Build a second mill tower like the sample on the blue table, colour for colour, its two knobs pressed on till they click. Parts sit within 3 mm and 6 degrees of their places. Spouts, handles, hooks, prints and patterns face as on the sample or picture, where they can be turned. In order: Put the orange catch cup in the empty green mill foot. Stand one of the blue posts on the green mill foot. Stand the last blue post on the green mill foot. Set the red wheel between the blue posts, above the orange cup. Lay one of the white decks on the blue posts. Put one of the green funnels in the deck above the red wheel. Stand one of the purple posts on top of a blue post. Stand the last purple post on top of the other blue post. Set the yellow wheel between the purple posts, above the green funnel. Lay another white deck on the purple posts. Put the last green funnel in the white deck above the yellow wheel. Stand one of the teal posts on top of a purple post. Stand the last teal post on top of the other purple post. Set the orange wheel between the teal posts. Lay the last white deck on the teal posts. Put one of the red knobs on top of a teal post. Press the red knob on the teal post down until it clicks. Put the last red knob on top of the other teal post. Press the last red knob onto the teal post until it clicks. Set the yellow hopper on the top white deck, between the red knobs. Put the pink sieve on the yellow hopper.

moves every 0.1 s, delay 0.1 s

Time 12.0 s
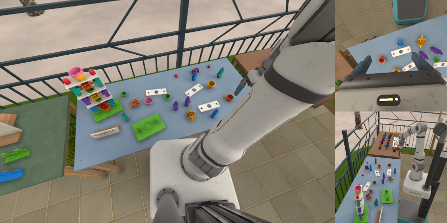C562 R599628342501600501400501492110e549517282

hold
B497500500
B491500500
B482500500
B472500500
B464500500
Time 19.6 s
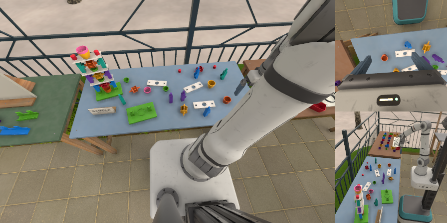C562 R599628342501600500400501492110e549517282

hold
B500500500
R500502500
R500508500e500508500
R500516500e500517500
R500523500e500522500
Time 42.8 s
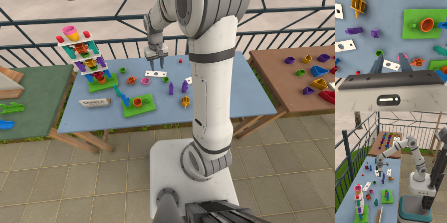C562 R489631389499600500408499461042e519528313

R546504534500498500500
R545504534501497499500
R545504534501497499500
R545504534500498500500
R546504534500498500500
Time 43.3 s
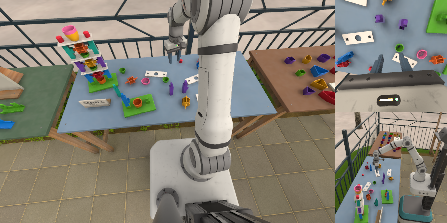C562 R513633407500600501410500456042e527534324

R545505534501497500500
R545505534501497499500
R545505534500498499500
R545507534500498500500
R545508533501498500500
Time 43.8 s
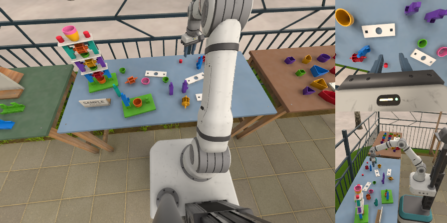C562 R536636425500600500412500452042e537544338

R545510533501498500500
R540512530
R534514525
R522513517
R512512509
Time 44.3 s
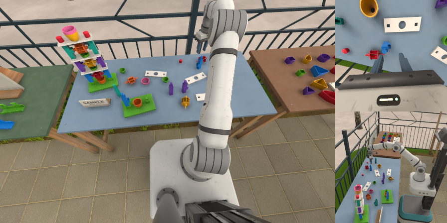C562 R558642441499600500413500450042e547561351

R504507503
R501502501
hold
hold
R500508500500499499500
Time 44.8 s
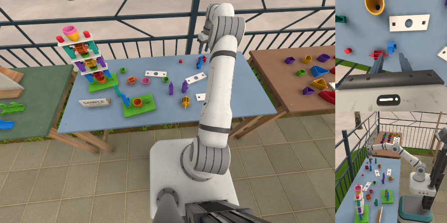C562 R561645443500600501413500450042e549565353

R501516501
R501525501
R501528501
R500529500
R500529500
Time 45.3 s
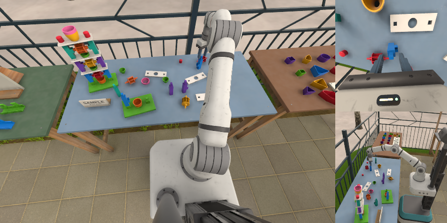C562 R562655444501600501414501449042e549569355

R500526499
R500520500500500500472
R500512500
R500505500
R500501500
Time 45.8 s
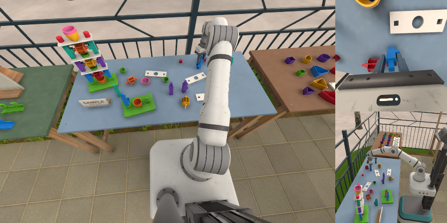C562 R562666444501600501414501449026e549574358

hold
hold
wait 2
R500492499
R498483499
R491472495
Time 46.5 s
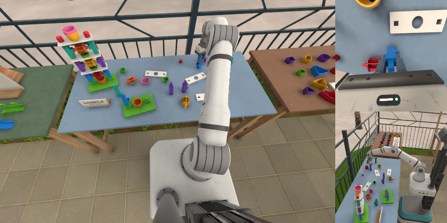C562 R561664444501600501414501449023e549573357

R482467491
R470468484500502500500
R462473478500503500500
R456480474500503500500
R456485473500502500500
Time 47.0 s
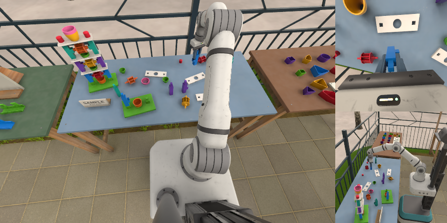C562 R548650436501600501412501452023e543560350

R456488472499502500500
R456490471499503501500
R456492470500503501500
R456493468500503500500
R457493467500503500500
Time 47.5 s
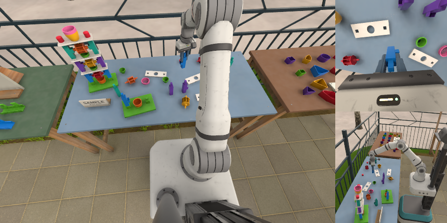C562 R525644421500600501410501456023e532545339

R458494467500503500500
R459494466499503501500
R460494464499503501500
R461494462500503500500
R462495461500502500500
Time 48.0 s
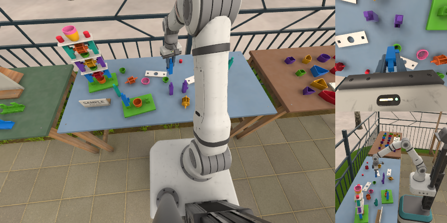C562 R503641403500600501408501461023e523536326

R463495461499502500500
R465496460499503500500
R465496459500503501500
R466497458500503501500
R467498458
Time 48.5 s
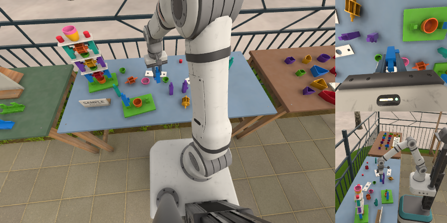C562 R484639382500600501406501466023e517529313

R468501459499502500500
R472504462
R477507467500501500500
R485510478
R493510489
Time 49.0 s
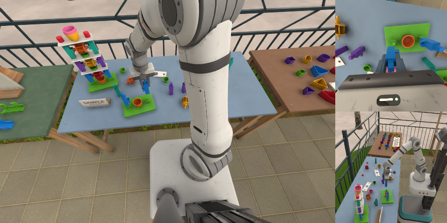C562 R470641362501600501405501468023e512525303

R498507497
hold
hold
hold
R500505500
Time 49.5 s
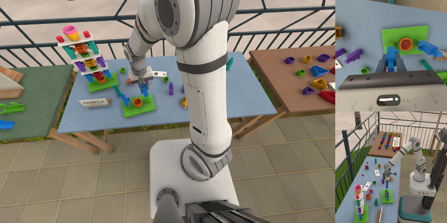C562 R469644360500600501405500468023e511526303

R499511500500501500500
R499515500
R500514500
R500511500
R500509500
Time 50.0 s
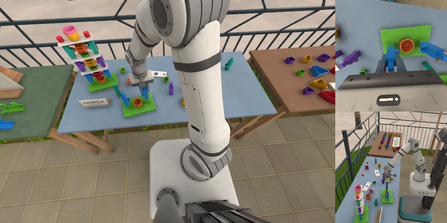C562 R468650360500600501405500469023e509527305

R500509500
R500508500
R500506500
hold
hold
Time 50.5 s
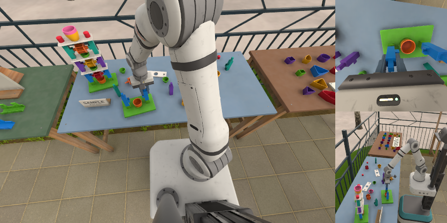C562 R468653361500600501405501469023e507529307

R500507499
R500510499
R500512500
R500512500
hold
hold
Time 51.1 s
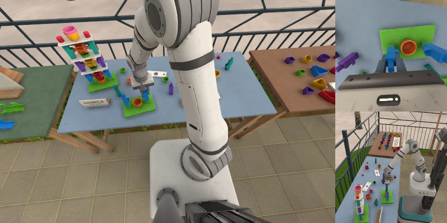C562 R468655361500600501405500469023e506530309

R500505499
R500502499500500500513
R500501499
hold
hold
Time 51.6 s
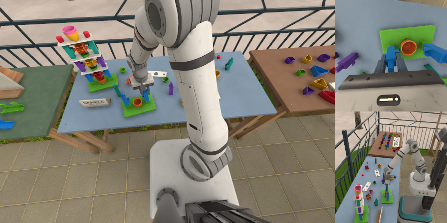C562 R468655360500600501405500469031e506529308

hold
hold
R500498500
R500491500
R500483500
R500476500
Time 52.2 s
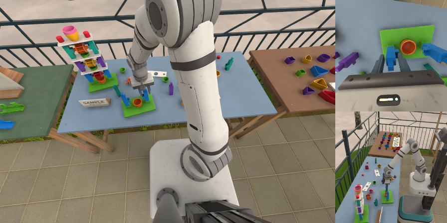C562 R468653360500600501405500469036e507529308

R501472500
R503468503
R507467507500500500522
R518472517501499501500
R529479528502499501500
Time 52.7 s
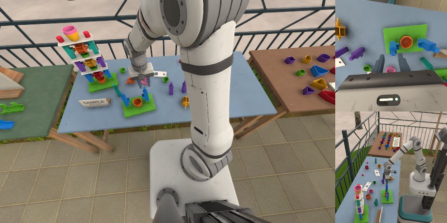C562 R470638362500600501405500469039e513524301

R537488537503499501500
R540496540504498501500
R542502541505498501500
R542505541506498501500
R541507541506498502500
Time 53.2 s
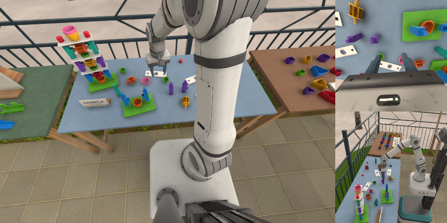C562 R490634382497600508406500466058e520524305

R541508541505498502500
R542509541505499501500
R541510541505499501500
R541510540505498502500
R541510540506498502500
